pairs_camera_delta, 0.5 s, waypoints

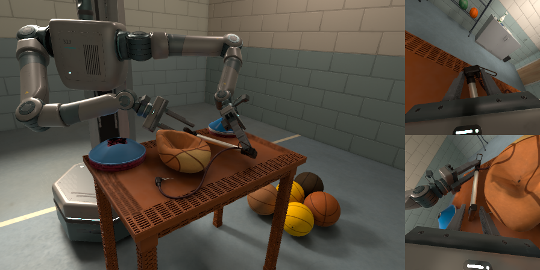R -55 -16 950, 87 44 22, -40 89 -21, 42. L 160 48 854, 29 75 -60, -47 -44 -77, 50. Camera 1021, 4 -93 -36

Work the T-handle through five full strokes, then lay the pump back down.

R: position x=+1 y=+1 z=+1 rotation rx=+0.1 ry=+0.0 rz=+0.1 grip=-38 | L: position x=+0 y=+0 z=+0 rotation rx=-0.1 ry=-0.1 rz=+0.0 grip=-10
